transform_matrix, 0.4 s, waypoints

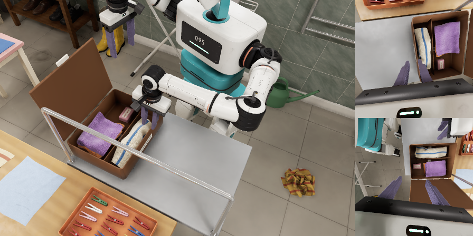R 383 -176 407, 0 -5 -100, 99 16 -1, 83. L 453 48 217, 4 -10 -99, 34 -94 11, 30. Base. Camera 829 547 1066, -44 -42 -79, -72 69 4
right matrix: -0.160 0.987 0.003 0.383 0.986 0.160 -0.052 -0.176 -0.052 -0.006 -0.999 0.407; gripper: 0.083
left matrix: 0.941 0.335 0.039 0.453 0.338 -0.936 -0.104 0.048 0.002 0.111 -0.994 0.217; gripper: 0.030
base: 0.000 0.000 0.000

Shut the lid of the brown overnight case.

right matrix: -0.260 0.965 0.026 0.478 0.961 0.261 -0.089 -0.230 -0.092 0.002 -0.996 0.444; gripper: 0.090
left matrix: 0.941 0.338 0.020 0.407 0.339 -0.940 -0.046 0.134 0.003 0.050 -0.999 0.221
